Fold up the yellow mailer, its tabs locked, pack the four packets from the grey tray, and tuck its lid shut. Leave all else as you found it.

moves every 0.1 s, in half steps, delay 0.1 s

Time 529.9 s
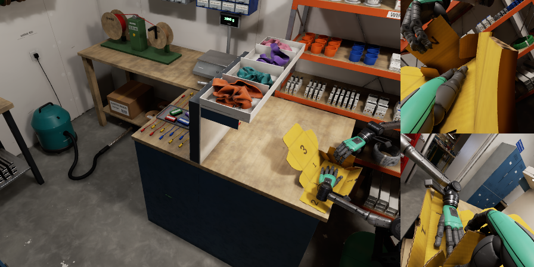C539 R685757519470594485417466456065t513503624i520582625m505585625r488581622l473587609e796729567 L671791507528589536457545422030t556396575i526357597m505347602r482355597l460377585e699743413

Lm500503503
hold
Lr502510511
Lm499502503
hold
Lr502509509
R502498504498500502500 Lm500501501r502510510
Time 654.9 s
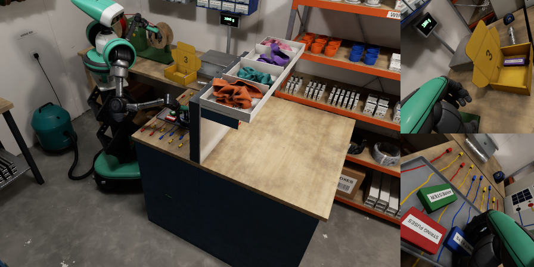C539 R472773625514598490555500583035t516520624i521571626m504571625r487568622l473567609e376744623 L411718811507600501401507488035t515478624i521429626m504428625r488428621l473426609e335739804

R500476500
R502458502
R507440509500498500500
R525434525500490500500
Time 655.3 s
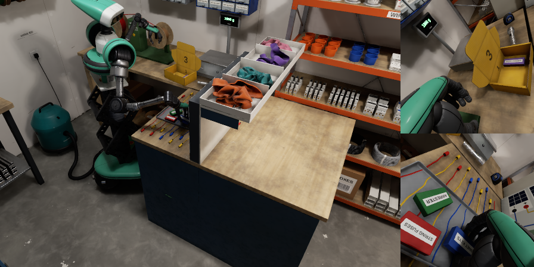C539 R473765626514598490555500584035t515521624i521571626m504571625r487567622l473567609e379743621 L411718810507600501401507488035t515478624i521429626m504428625r488428621l473426609e335739804

R553442550500480500500
R572458578500472500500
R578468599500466500500e603476499
R570472614500464500500e599476511
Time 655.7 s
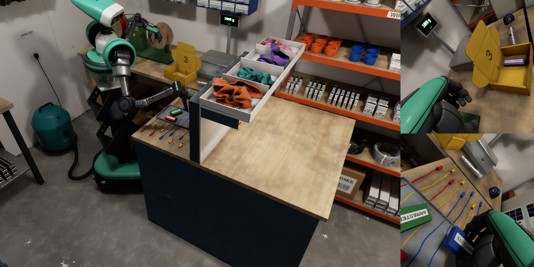C539 R487755641515599493538501593035t515521624i521571626m504571625r487567622l473567609e397738618 L411718810507600501401507488035t515478624i521429626m504428625r488428621l473426609e335739804

R555476625500464498500
R536482633500464498500
R519486639502464498500
R505488641502464498500
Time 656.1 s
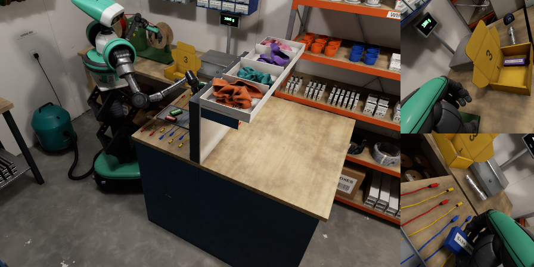C539 R495751668516599497512501599035t515521624i521571626m504571625r487567622l473567609e415733623 L411718811507600501401507488035t515478624i521429626m504428625r488428621l473426609e335739804

R495490642502464498500
R485492643502464498500e549502564
R474492644502464500500e544506573
R465492641502464500500
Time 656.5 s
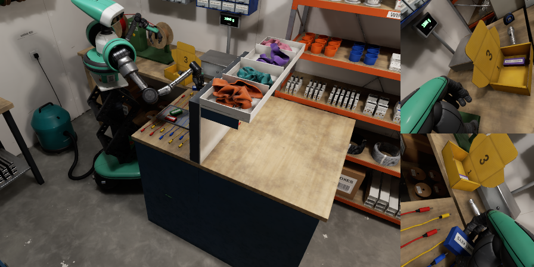C539 R493750698517599501486501599035t515521624i521571626m504571625r487567622l473567609e426732635 L411718810507600501401507488035t515478624i521429626m504428625r488428621l473426609e335739804

R455492636502466498500
R447492633502466498500
R440492630502466500500
R434494628502466500500t501511498m501496499r500498499
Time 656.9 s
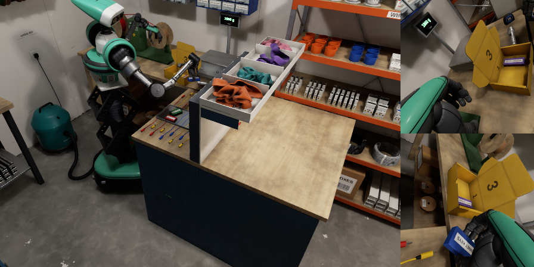C539 R484749723516599505464501593035t515521624i521571626m504571625r487567622l473567609e431732647 L411718811507600501401507488035t515478624i521429626m504428625r488428621l473426609e335739804

R430498623502466500500
R429502621502466500500
R427504621500466500500
R425506617500468500500
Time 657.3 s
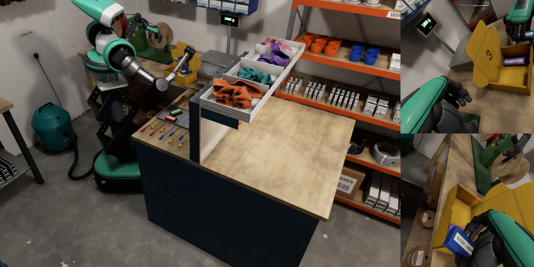C539 R467749753513599510440500580035t516520624i521571626m504571625r487566621l473567609e434731669 L411718811507600501401507488035t515478624i521429626m504428625r488428621l473426609e335739804

R424506612502470500500
R433506595502474500500e497484568
R450504571502480498500e505478545
R472502539502488498500e508482521
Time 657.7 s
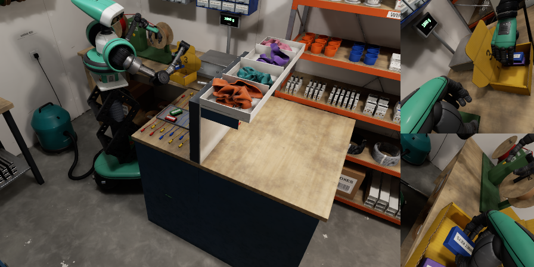C539 R453751774512599512425501567035t516520624i521571626m504571625r487566621l473567609e434728684 L411718811507600501401507488035t515478624i521429626m504428625r488428621l473426609e335739804

R488500515
hold
hold
hold
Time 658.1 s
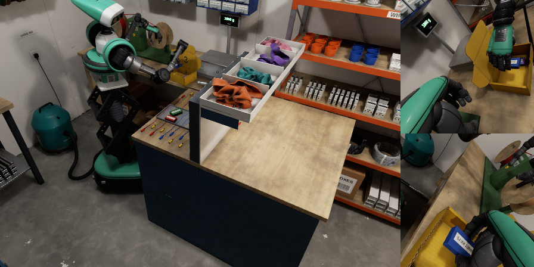C539 R451751776512598513424500565035t516520624i521571626m504571625r487566621l473567609e434727685 L411718810507600501401507488035t515478624i521429626m504428625r488428621l473426609e335739804

hold
R506514503e506494497
R509534507e509490495
R511558507e500500498
R509574509
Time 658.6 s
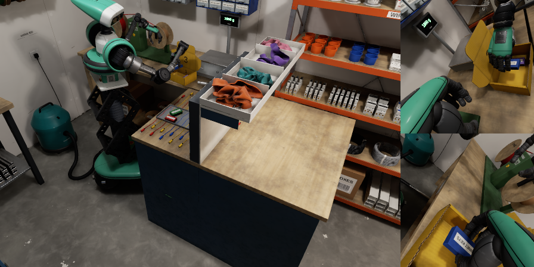C539 R453756777512598513424500565035t516520624i521571626m504571625r487566621l473567609e435726684 L411718811507600501401507488035t515478624i521429626m504428625r488428621l473426609e335739804

R505576507
R504564502500498500500t499511498i499492498r501499500
R502544500
R500524500
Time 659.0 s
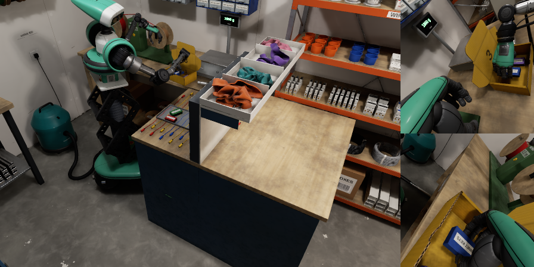C539 R454771778511599513424500565035t515520624i521570625m504571625r488566621l473567609e433729685 L411718811507600501401507488035t515478624i521429626m504428625r488428621l473426609e335739804

R498508500
hold
hold
hold
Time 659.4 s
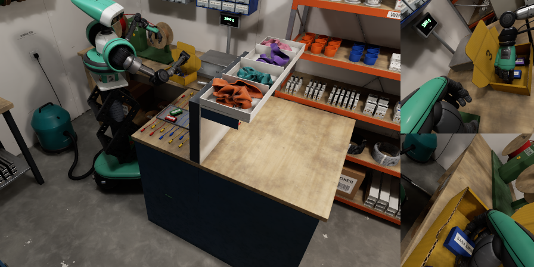C539 R454773778511598513424500565035t515520624i521570625m504571625r488566621l473567609e432729685 L411718811507600501401507488035t515478624i521429626m504428625r488428621l473426609e335739804

Rt500506499i500497499m500499499r500499500
Rt501500500i500499500m500499500r500499500
Rt500499500i500501500m500501500r500501500l500501500
Rt500499500i500502500m500502500r500502500l500502500
Rt500498500i500502500m500503500r500504500l500503500
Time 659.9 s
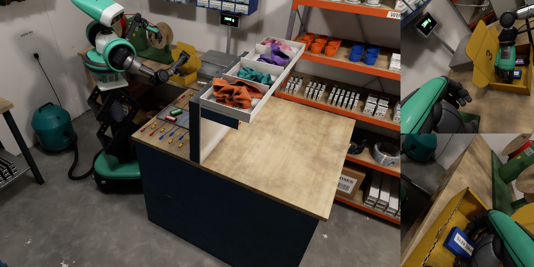C539 R454773778511598513424500565039t515518625i521572625m504572625r488567621l473568609e432729685 L411718811507600501401507488035t515478624i521429626m504428625r488428621l473426609e335739804

Rt500497500i500503500m500503500r500504500l500504500
Rt500493500i500508500m500508500r500512500l500513500
Rt500492500i500510500m500510500r500513500l500515500
Rr500511500
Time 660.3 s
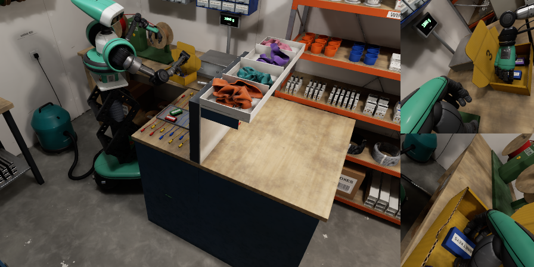C539 R454773778511598513424500565050t515513625i521578625m504578625r488576622l472578610e432729685 L411718811507600501401507488035t515478624i521429626m504428625r488428621l473426609e335739804

Rt500498500l500505500
Rl500502500
hold
R500494500
R500486498
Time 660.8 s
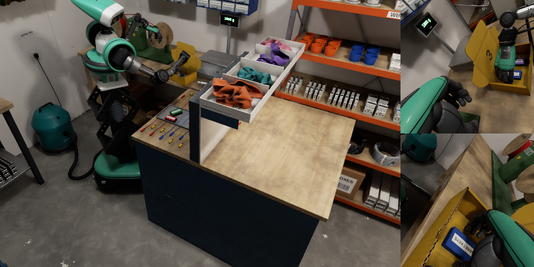C539 R454773778511598513424500565059t515510625i521583625m504584625r488584622l472586610e432729685 L411718811507600501401507488035t515478624i521429626m504428625r488428621l473426609e335739804

R498464496
R495438493
R496420479500502500500
R505418458
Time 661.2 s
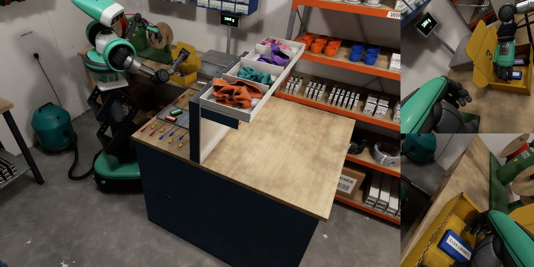C539 R453765777511598513424500565059t515510625i521583625m504584625r488584622l472586610e434728684 L411718811507600501401507488035t515478624i521429626m504428625r488428621l473426609e335739804

R520434426500504502500
R540456394500506502500
R552474373500506500500
R557482363498506500500
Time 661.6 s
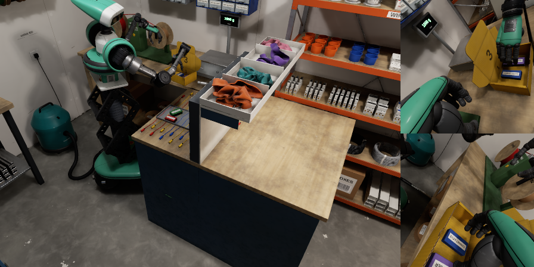C539 R459750759512598513426500567059t515510625i521583625m504584625r488584622l472586610e438727667 L411718811507600501401507488035t515478624i521429626m504428625r488428621l473426609e335739804

R559490360498506502500
R559494360498508502500
R553498359498508502500
R546502356500508500500
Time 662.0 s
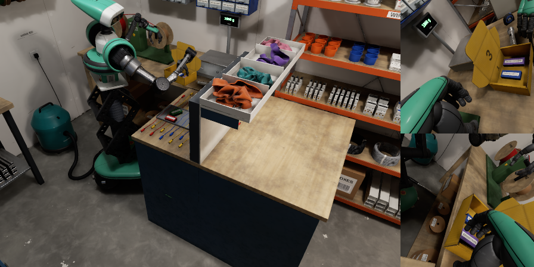C539 R470748734512598513429500571059t515510625i521583625m504584625r488584622l472586610e437726651 L411718811507600501401507488035t515478624i521429626m504428625r488428621l473426609e335739804

R538504353500508500500
R528504350498508502500
R516504349498508502500
R504506350498508500500
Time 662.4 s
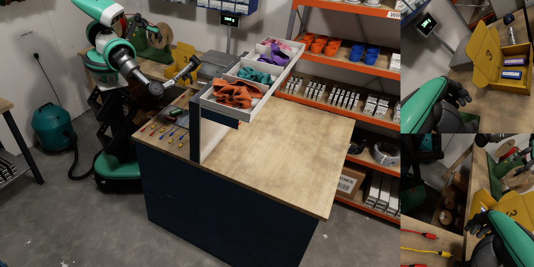C539 R478748699513598512434500575059t515510625i521583625m504584625r488584622l472586610e429720624 L411718810507600501401507488035t515478624i521429626m504428625r488428621l473426609e335739804

R489508358498508500500
R471510374500506502500
R458514387500506502500e421510449
R437518393498506502500e403540467
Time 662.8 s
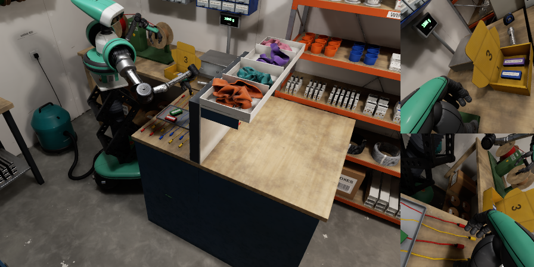C539 R475749670514598512438499578059t515510625i521583625m504584625r488584622l472586610e413716608 L411718810507600501401507488035t515478624i521429626m504428625r488428621l473426609e335739804

R423524397498508502500e388540472
R427520416498508502500e400516473
R444516442e428496476
R471508471498502502500e463492486
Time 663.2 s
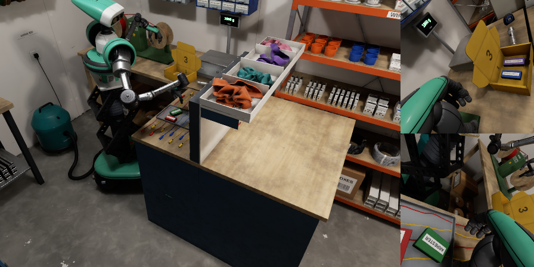C539 R462753653514598511442499581059t515510625i521583625m504584625r488584622l472586610e396721604 L411718811507600501401507488035t515478624i521429626m504428625r488428621l473426609e335739804

R491504491e488494495
hold
hold
hold
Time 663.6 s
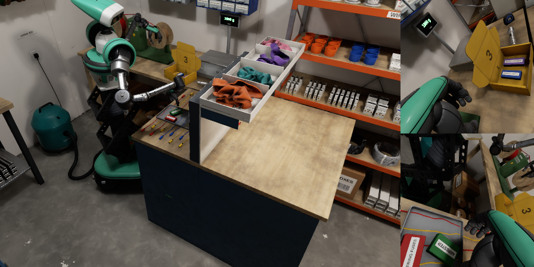C539 R458754649514599510442500582059t515510625i521583625m504584625r488584622l472586610e392720602 L411718811507600501401507488035t515478624i521429626m504428625r488428621l473426609e335739804

hold
R500516500
R500534500
R500552500
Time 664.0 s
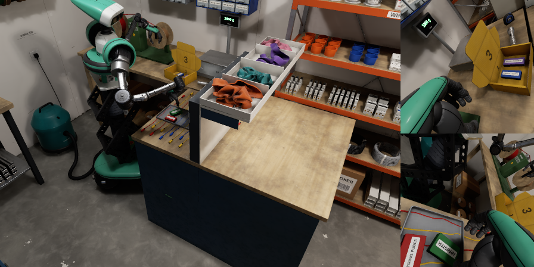C539 R458756649514599510442500582059t515510625i521583625m504584625r488584622l472586610e391720602 L411718811507600501401507488035t515478624i521429626m504428625r488428621l473426609e335739804

R500562500
R500560500
R500548502
R500534500
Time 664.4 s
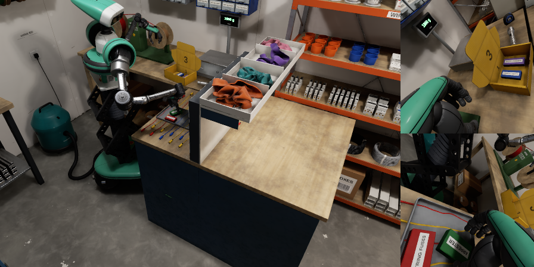C539 R458767649514599510442500582059t515510625i521583625m504584625r488584622l472586610e390722603 L411718811507600501401507488035t515478624i521429626m504428625r488428621l473426609e335739804

R500522500
R500510500
hold
R500500500
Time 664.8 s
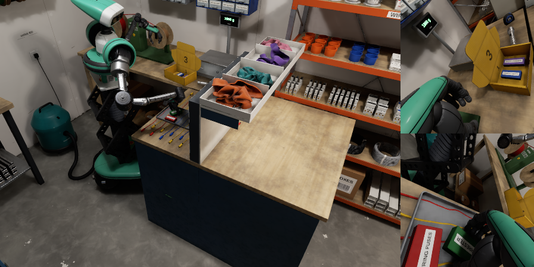C539 R458773649514599510442500582059t515510625i521583625m504584625r488584622l472586610e390723604 L411718811507600501401507488035t515478624i521429626m504428625r488428621l473426609e335739804

hold
Rt500503500i500497500m500497500r500497500l500498500
Rt500505500i500495500m500495500r500495500l500496500
Ri500495500m500495500
Rt500504500i500495500m500495500r499495500l500497500
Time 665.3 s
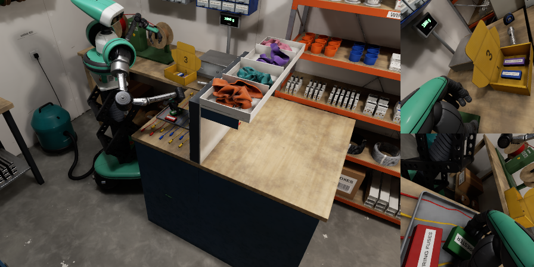C539 R458773649514599510443500582050t515514625i521579625m504580625r488580622l472583610e390723604 L411718811507600501401507488035t515478624i521429626m504428625r488428621l473426609e335739804

Rt500504500i500495500m500495500r499495500l500497500
Rt500504500i500495500m500495500r500495500l500497500
Rt500504500i500495500m500495500r500495500l500497500
Rt500500499i500499500m499500500r500494500l500496500
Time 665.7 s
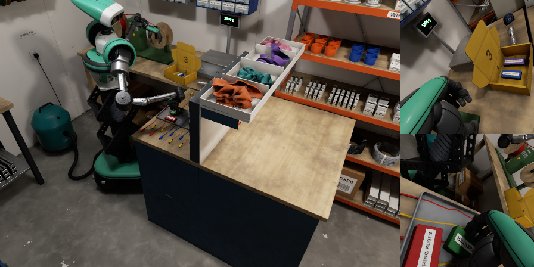C539 R458773649514599510442500582043t515516625i521574626m504574626r487574622l472579610e390723604 L411718811507600501401507488035t515478624i521429626m504428625r488428621l473426609e335739804

Rt500505499i500498499m500500499r500496500l500492500
Rt500511498i500496499m500499499r500499500
Rt500514498i500495499m500497499r500499500
Rm500498500
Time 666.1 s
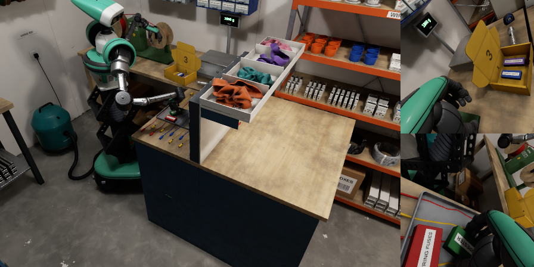C539 R458773649514599510442500582042t516517624i521574625m504574625r487573622l472571610e390723604 L411718811507600501401507488035t515478624i521429626m504428625r488428621l473426609e335739804

Ri500494499m500497499
Rr501497499
R500496500
R500484500m500497500
R500468500
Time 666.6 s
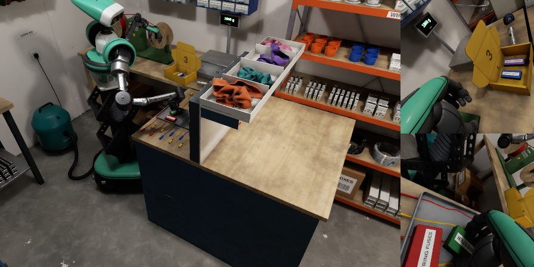C539 R458772649514599510443500582041t516517624i521574625m504574625r488572622l472571610e390723604 L411718811507600501401507488035t515478624i521429626m504428625r488428621l473426609e335739804

R506448505
R517432514500498500500e527482493
R542434537500496500500e563470497
R566448559500494500500e592458504
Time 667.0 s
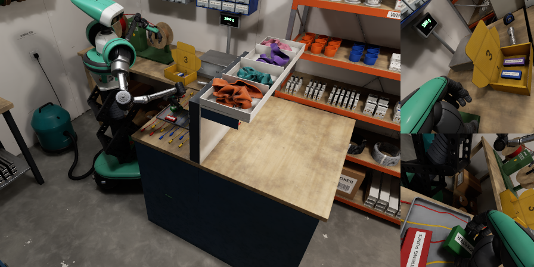C539 R459762650514598510442500582041t516517624i521574625m504573625r488572622l472571610e393721603 L411718810507600501401507488035t515478624i521429626m504428625r488428621l473426609e335739804

R574462576500494500500e601448511
R567472586500494500500t498512498r500498500e599440519
R553476590502494498500
R535482588502494498500
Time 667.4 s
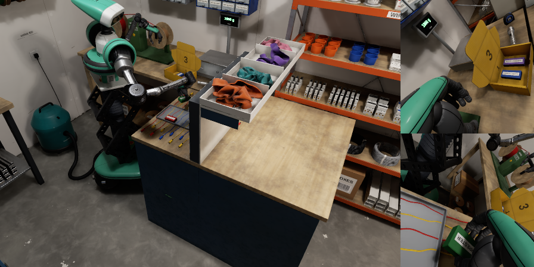C539 R475753668513599510438500578041t515517624i521574625m504574625r487573622l472571610e418707606 L411718811507600501401507488035t515478624i521429626m504428625r488428621l473426609e335739804

R525488587502496498500e553520550
R517488602502494498500e551550570
R508488628502492498500
R497488640500492498500
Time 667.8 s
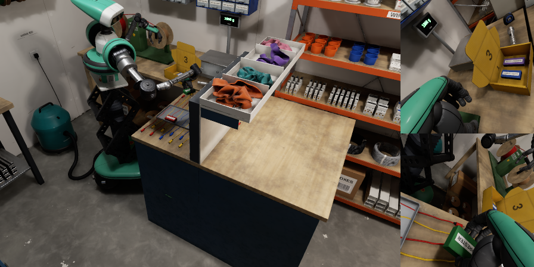C539 R480751688512599511435500576041t515517624i521574625m504574625r487573622l472571610e429714620 L411718810507600501401507488035t515478624i521429626m504428625r488428621l473426609e335739804

R487488643500492498500
R477488642502492498500
R469490641502492498500
R465494639502492500500
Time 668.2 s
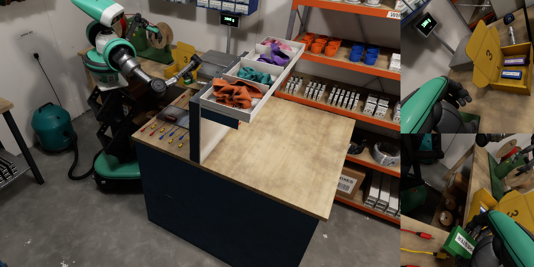C539 R477749719512599512430500572041t515517624i521574625m504574625r487573622l472571610e438721642 L411718811507600501401507488035t515478624i521429626m504428625r488428621l473426609e335739804

R463500639502492500500t500511499r500497499
R463506637502492500500
R465510635502492498500
R471510616502494498500
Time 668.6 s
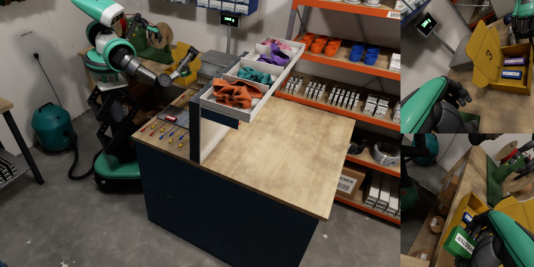C539 R469749748511599512426500567041t515517624i521574625m504574625r487573622l472571610e441722665 L411718811507600501401507488035t515478624i521429626m504428625r488428621l473426609e335739804

R479508584500496500500
R487504549502498500500
R494502519
hold
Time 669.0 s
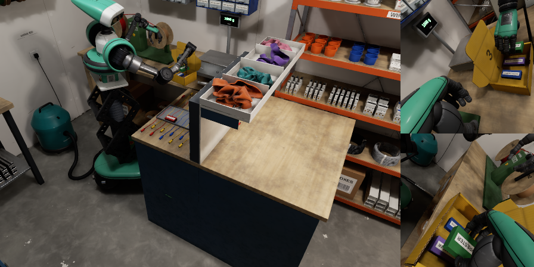C539 R466750764511599513424500565041t515517624i521574625m504574625r487573622l472571610e441721676 L411718811507600501401507488035t515478624i521429626m504428625r488428621l473426609e335739804

hold
hold
R504510500
R510526503
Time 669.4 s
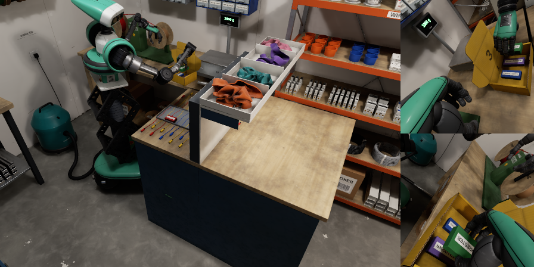C539 R466751764511598513424500565041t515517624i521574625m504574625r487573622l472571610e441721675 L411718811507600501401507488035t515478624i521429626m504428625r488428621l473426609e335739804

R516546504500498500500
R520558504
R516558502
R508548503
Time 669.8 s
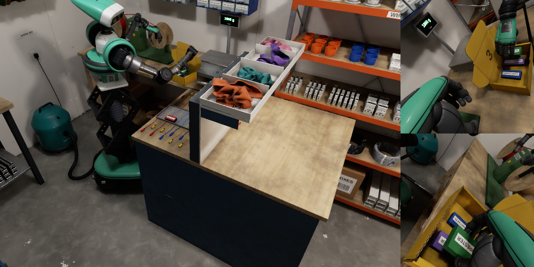C539 R469761765511599513424500565041t515517624i521574625m504574625r487573622l472571610e439723678 L411718811507600501401507488035t515478624i521429626m504428625r488428621l473426609e335739804

R502532500
R500516500
R500506498
hold
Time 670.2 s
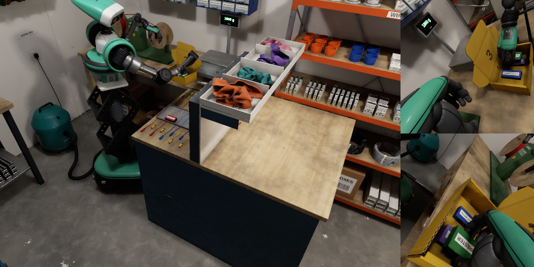C539 R470767765511598513424500565041t515517624i521574625m504574625r487573622l472571610e439724678 L411718811507600501401507488035t515478624i521429626m504428625r488428621l473426609e335739804

hold
R500500500
Rt500509499i500496500m500497499r501498499
Rt500503500i500499500m500499500r500499500
Rt500499500i500501500m500501500r500501500l500501500
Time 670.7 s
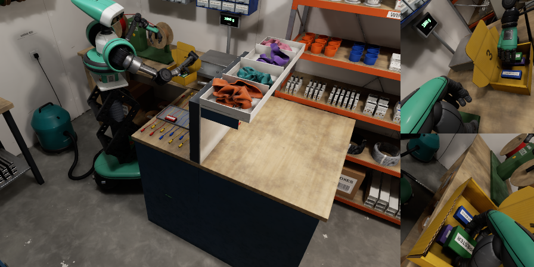C539 R470768765511598513424500565042t515517625i521574625m504574625r487573622l472571610e439724678 L411718811507600501401507488035t515478624i521429626m504428625r488428621l473426609e335739804

Rt500499500i500501500m500502500l500502500
Rt500498500i500502500m500502500r500502500l500503500
Rt500498500i500502500m500503500r500503500l500503500
Rt500494500i500505500m500506500r500507500l500507500
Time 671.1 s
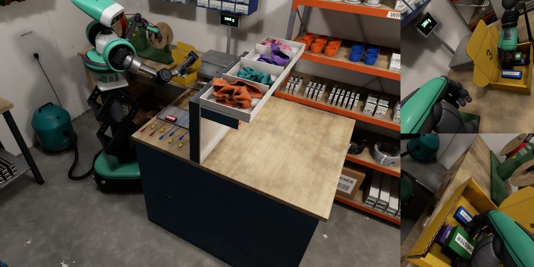C539 R470768765511598513424500565046t515515625i521576626m504576625r487575622l472574610e439724678 L411718811507600501401507488035t515478624i521429626m504428625r488428621l473426609e335739804

Ri500505500r500507500l501508500
Rl500508500
Rt500497499
R500498498
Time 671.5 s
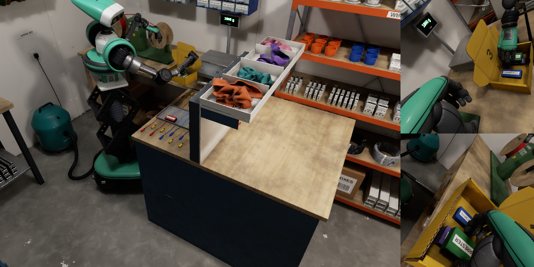C539 R469768765511598513424500565055t515511625i521581626m504581625r487582622l472583610e439724678 L411718811507600501401507488035t515478624i521429626m504428625r488428621l473426609e335739804

R500490498
R498476498t500499500
R495452489
R495434475500504500500t500501500
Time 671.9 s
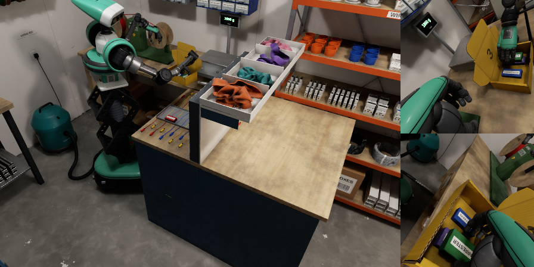C539 R469764765511598513424500565057t515509624i521581625m504582625r487582622l472584610e439723677 L411718811507600501401507488035t515478624i521429626m504428625r488428621l473426609e335739804

R504434444500510500500t500502500
R518446411500518500500
R531464383500528502500e502500388
R537478363500532502500e491498374
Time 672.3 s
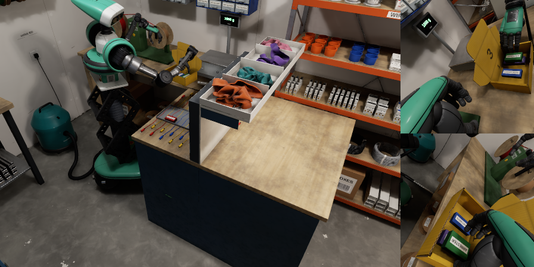C539 R471751751513598512430500572056t515511624i521581625m504582625r487582622l472584610e441723660 L411718811507600501401507488035t515478624i521429626m504428625r488428621l473426609e335739804

R540486355500536502500e478494371
R538490353500536500500
R534494353500538500500
R530498356500538502500
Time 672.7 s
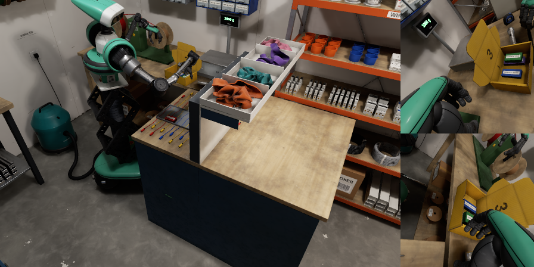C539 R480748720516598509452500588055t515511624i521581625m504582625r487582622l472584610e434720632 L411718810507600501401507488035t515478624i521429626m504428625r488428621l473426609e335739804

R520500369500534502500
R512502385498530500500
R505502396498528500500
R500502407500526502500e444478442
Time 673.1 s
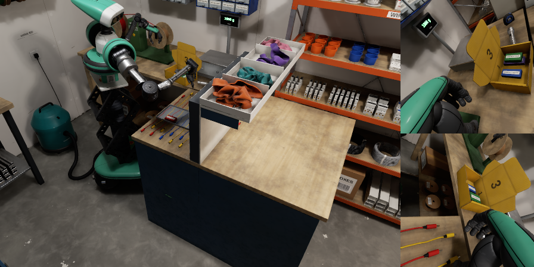C539 R484748692517598505475500597055t515511624i521581625m504582625r487582622l472584610e422710611 L411718810507600501401507488035t515478624i521429626m504428625r488428621l473426609e335739804

R493502413500524502500e437522467
R492504411498526502500e432542479
R484504392498532500500
R470506368498538502500
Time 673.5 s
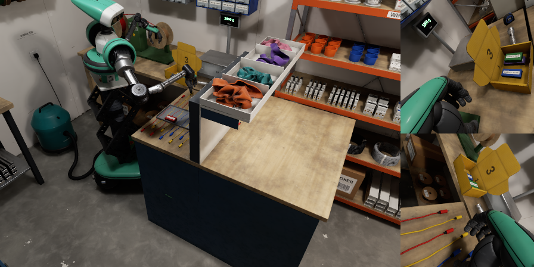C539 R483748676518598502491499600055t515511624i521581625m504582625r487582622l472584610e412714606 L411718811507600501401507488035t515478624i521429626m504428625r488428621l473426609e335739804

R447510361498544502500
R428516369498546502500
R407522389500546502500
R391526410500546504500
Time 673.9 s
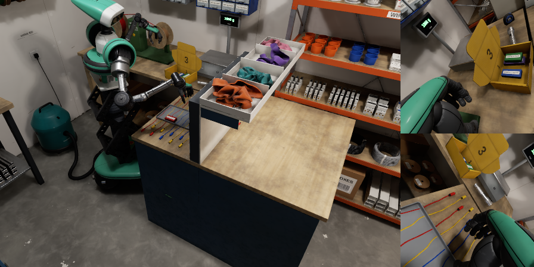C539 R473749648518598497521499598055t515511624i521581625m504582625r487582622l472584610e386726605 L411718810507600501401507488035t515478624i521429626m504428625r488428621l473426609e335739804

R400524437498538504500
R424520462498526502500
R458512483500514502500
R485506494
